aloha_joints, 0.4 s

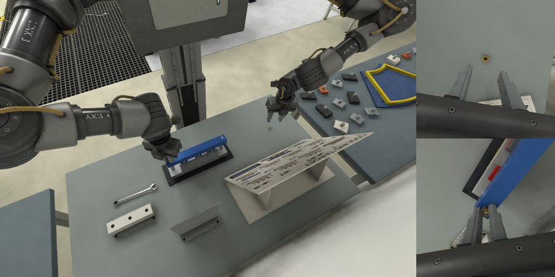R joints 83 24 -124 125 -62 -26 -135, 343 -194 135, 0 0 -100, 62 79 0, 12. L joints 69 45 -121 124 -57 -37 143, 299 297 78, 0 0 -100, 32 95 0, 42. Torso joints 922. Base. Camera 675 -163 741, -50 19 -85, 37 93 -1
[1.205, 0.791, -2.115, 2.156, -0.987, -0.638, 2.490, 0.38, 1.445, 0.418, -2.172, 2.186, -1.075, -0.459, -2.360, 0.11, 0.922, 0.000, 0.000, 0.000]

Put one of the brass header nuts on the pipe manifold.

[1.205, 0.791, -2.115, 2.155, -0.987, -0.637, 2.490, 0.38, 1.421, 0.433, -2.131, 2.182, -1.114, -0.459, -1.456, 0.01, 0.922, 0.000, 0.000, 0.000]
